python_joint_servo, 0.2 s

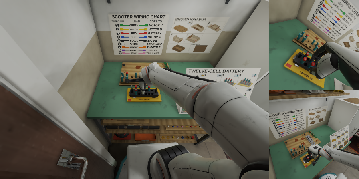R joints -11 -19 137 -28 29 23, 497 71 91, 3 0 -100, 100 -6 3, 28, tips 21 42 177, 34 91 178, 8 92 177, -14 57 87, -31 56 80. Torso joints 371. Base. Camera 18 152 635, 66 -3 -75, -5 -100 0
arm.servo_j([-0.190, -0.330, 2.396, -0.492, 0.515, 0.400])
arm.gripper.move(0.028)
arm.move_thumb(0.021, 0.042, 0.177)
arm.move_index(0.034, 0.091, 0.178)
arm.move_middle(0.008, 0.092, 0.177)
arm.move_ring(-0.014, 0.057, 0.087)
arm.move_little(-0.031, 0.056, 0.080)
torso.move(0.371)
base.move(0.000, 0.000, 0.000)

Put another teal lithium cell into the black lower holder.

arm.servo_j([-0.190, -0.341, 2.375, -0.474, 0.551, 0.359])
arm.gripper.move(0.031)
arm.move_middle(0.009, 0.098, 0.178)
arm.move_ring(-0.014, 0.057, 0.090)
arm.move_little(-0.031, 0.057, 0.083)
